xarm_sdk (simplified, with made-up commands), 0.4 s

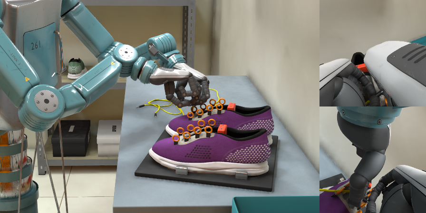R 589 -25 114, 52 -9 -85, 85 18 50, 0, tips 18 38 106, 20 51 108, 6 45 63. L 587 -4 102, 10 -57 -82, -100 -3 -9, 0, tips 18 -36 106, 19 -52 107, 6 -44 67. Base. Camera 839 -1374 555, -23 92 -31, 97 25 1
right.set_servo_cartesian([588.7, -24.8, 114.3, 149.4, 9.8, 96.1])
right.set_gripper_position(0)
right.move_thumb(17.6, 38.4, 106.5)
right.move_index(20.0, 51.2, 108.4)
right.move_middle(6.5, 44.6, 63.1)
left.set_servo_cartesian([586.6, -3.6, 102.0, -173.4, -34.9, -91.9])
left.set_gripper_position(0)
left.move_thumb(17.9, -35.8, 105.8)
left.move_index(19.0, -52.2, 107.5)
left.move_middle(6.4, -44.1, 66.8)
base.move(0.0, 0.0, 0.0)

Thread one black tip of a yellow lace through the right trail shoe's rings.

right.set_servo_cartesian([588.7, -24.8, 114.4, 149.4, 9.8, 96.2])
right.set_gripper_position(1)
right.move_thumb(17.6, 36.7, 106.5)
right.move_index(19.3, 52.8, 108.4)
right.move_middle(6.5, 44.6, 63.0)
left.set_servo_cartesian([586.6, -3.7, 101.8, -173.5, -34.9, -91.9])
left.move_thumb(18.9, -47.1, 100.8)
left.move_index(21.0, -42.2, 100.7)
left.move_middle(6.5, -44.6, 62.9)
